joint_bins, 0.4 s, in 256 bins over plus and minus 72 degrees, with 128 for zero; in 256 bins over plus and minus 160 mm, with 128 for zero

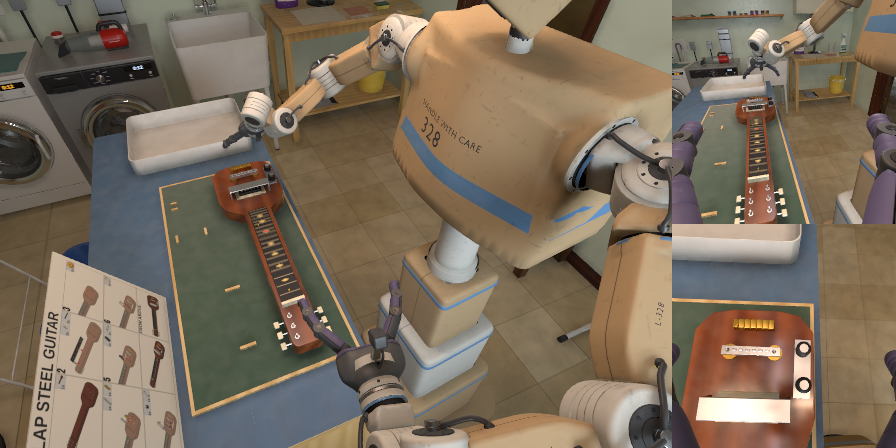R joints 16 57 -39 97 67 -114 145, 310 -616 208, -6 -64 -77, -100 9 0, 126, tips 0 -87 138, 0 86 139. L joints 60 40 -59 70 -73 59 107, 381 128 372, -25 -97 -7, -97 25 0, 126, tips 0 75 146, 0 -74 147. Torso joints 712. Base. Camera 557 424 888, -32 -62 -71, -89 46 -1

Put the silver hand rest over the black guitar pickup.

127 128 128 128 129 128 127 255 128 128 128 128 128 128 128 128 128 128 128 128 128 255 128 128 128 128 128 128 128 128 128 128
